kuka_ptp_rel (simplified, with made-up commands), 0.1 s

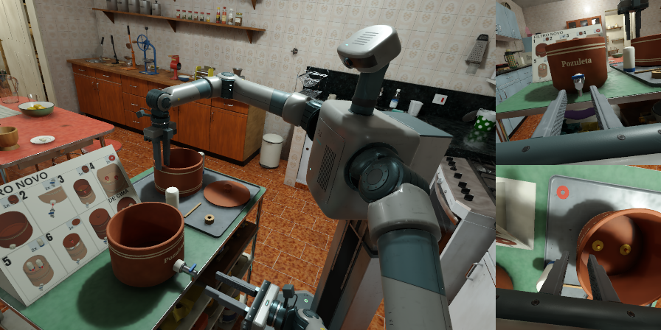R joints 96 45 -99 94 -86 86 -100, 645 -296 1008, 0 0 -100, -54 -84 0, 36. L joints 28 64 -97 129 -85 -56 120, 437 184 901, 85 -52 1, -52 -85 0, 44. Torso joints 746. Base. Camera 473 695 1543, -15 -87 -46, -99 12 10

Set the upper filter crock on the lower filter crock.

R: PTP_REL {A1 -1.45, A2 -0.12, A3 -0.33, A4 -0.19, A5 -1.07, A6 -1.31, A7 0.06}
